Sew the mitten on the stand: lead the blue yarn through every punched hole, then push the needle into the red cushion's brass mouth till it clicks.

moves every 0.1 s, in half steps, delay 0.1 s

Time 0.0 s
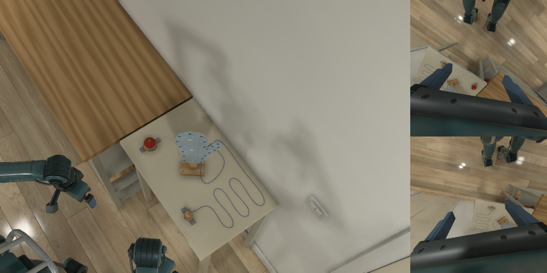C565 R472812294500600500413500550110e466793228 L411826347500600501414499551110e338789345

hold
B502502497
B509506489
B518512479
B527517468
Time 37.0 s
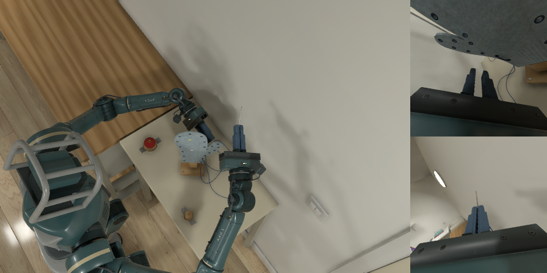C565 R531797392497486599594534507002e499840281 L515894425561529426458591502014e409895459

R501616517481494511500
R496616514480494513500
R492616509480494513500
R490614505481494514500
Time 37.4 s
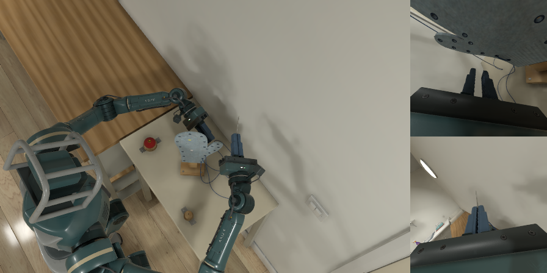C565 R531821396494500600590543505002e500847279 L515894425561529426458591501014e409895459

R486616503481494514500
R481614500481494514500e499524490
R478614497481494514500e497526486
R474614495483494515500e496526488 L499500497
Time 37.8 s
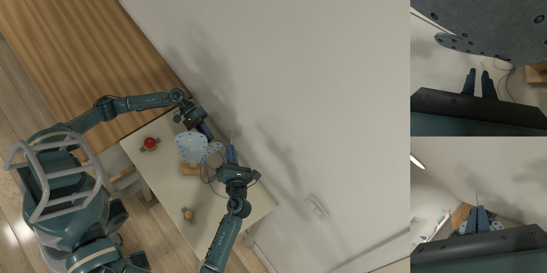C565 R528845396489513599585553503002e500853276 L515894425561529426458591502014e409895459

R471614493483492515500e498526489 L500502493
R468612491483492515500e497526491 L500502486
R463608490485492516500 L499500480
R462602492486494515500 L498500475
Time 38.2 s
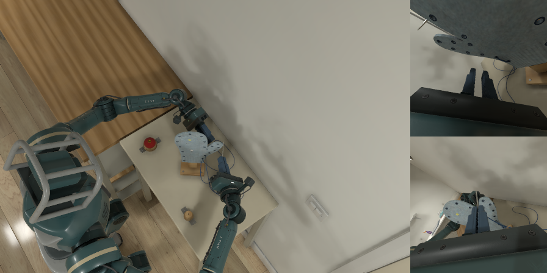C565 R521869395482523596578562500002e499859274 L515894423561529426458591502014e409896459

R466592494487494513500 L499500476
R472576496489494510500 L499500480
R477562499493496507500 L498500484
R481548504494498506500 L499500490
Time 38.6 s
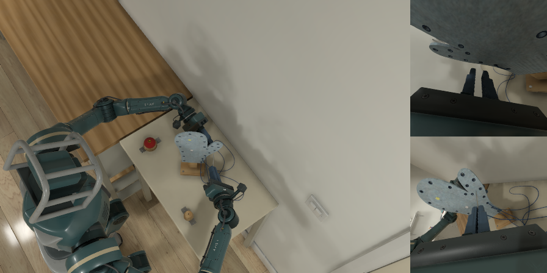C565 R515888394476529593573569497002e499865274 L515894418561529426458591502014e409897459

R487536508
R496520507
R499508502
hold
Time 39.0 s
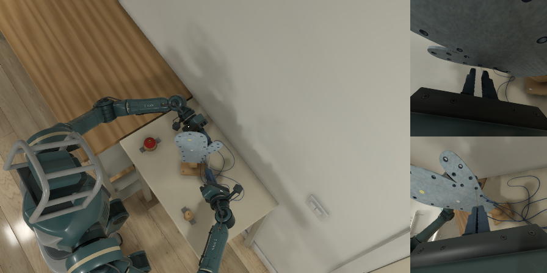C565 R512894395475530592571570496002e499867276 L515894418561529426458591501014e409897459

R500500500
hold
hold
hold
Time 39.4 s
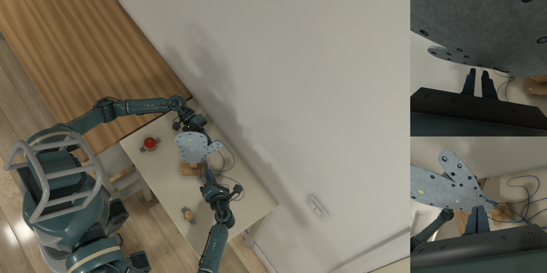C565 R512894395475530592571570496002e499867276 L515894418561529426458591501014e409897459

hold
hold
hold
hold
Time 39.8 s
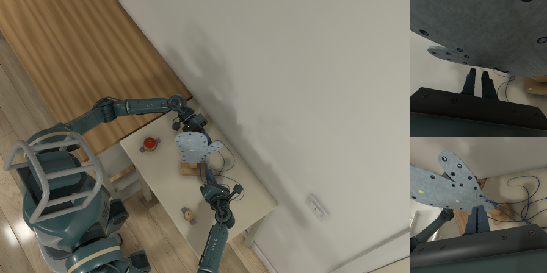C565 R512894395475530592571570496002e499867276 L515894418561529426458591501014e409897459

R499500504500498500500
R500500512
R501500517500498500500 L501500498
R502498518
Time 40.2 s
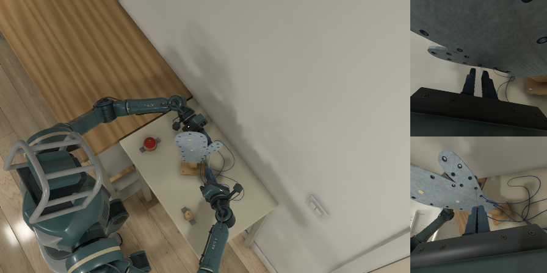C565 R512894396474530592571570497002e499867277 L515894418561529426458591501014e409897459

R502498525
R501500534 L498498499
R503502540
R503500540 L500500500
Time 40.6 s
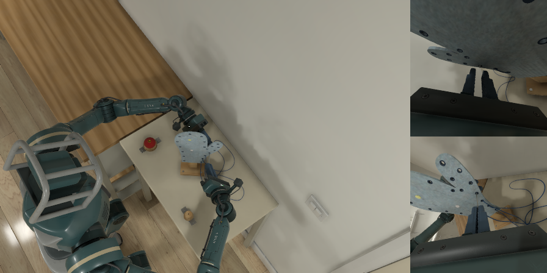C565 R513894402474530592571570498002e501867284 L515894417561529426458591501014e409897459

R501500534
R501500524
R500500512
hold
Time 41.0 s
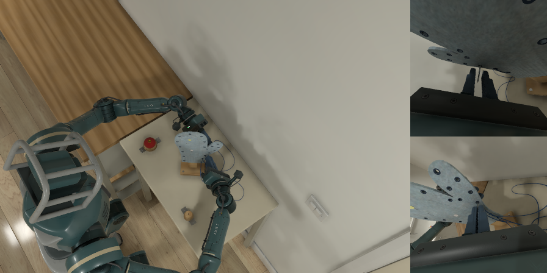C565 R513894409474530592571570497002e502868289 L515894417561529426458591501014e409897459

R500500500
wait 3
L500500500500500500485
hold
hold
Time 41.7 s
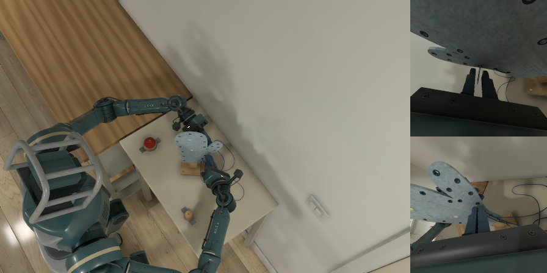C565 R513894409474530592571570497002e502868289 L515894417561529426458591501014e409897459

hold
R500500500500500500513
hold
hold
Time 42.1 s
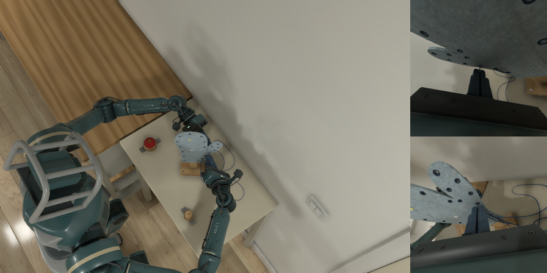C565 R513894409474530592571570497005e502868289 L515894417561529426458591501001e409897459

hold
L499500504
R501500496 L501500517
R500500493 L501500532
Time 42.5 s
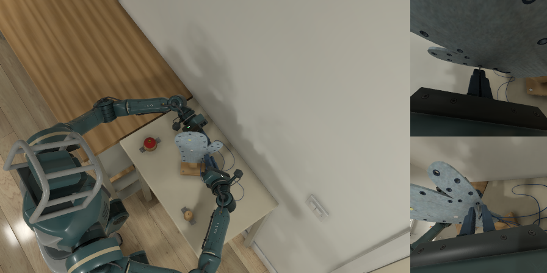C565 R513894409474530592571570497015e502868289 L515894418561529426458591502001e409897459

R499500490 L502500544
R501498491 L502500552
R502496489 L503500554
R507490490 L504496545
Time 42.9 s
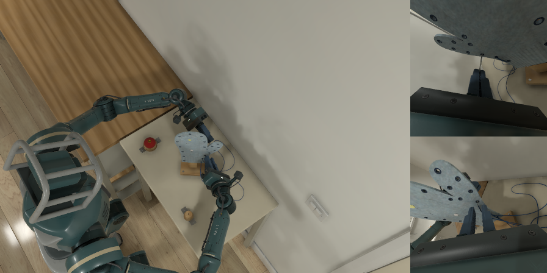C565 R513894407474530592571570497015e502867287 L515894427561529426458591502001e409895460

R512482493 L509488530
R517474499500502500500e504480505 L515482514
R517474507e503480507 L518476502
R514478512e505484515 L518474495500502500500
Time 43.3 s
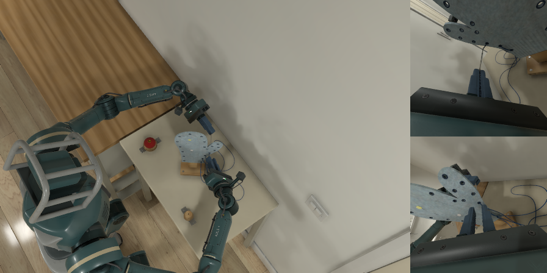C565 R515890406474530592571570497015e502865286 L517892433561529426458591501001e411892460

R510486514 L514478493
R507494512 L509486494
R503496507 L506492499
hold
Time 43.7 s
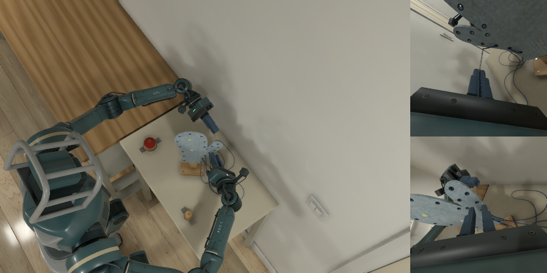C565 R518887408474530592571570497015e502863289 L520888432560529425458591502001e415889459

L500500500
hold
hold
hold
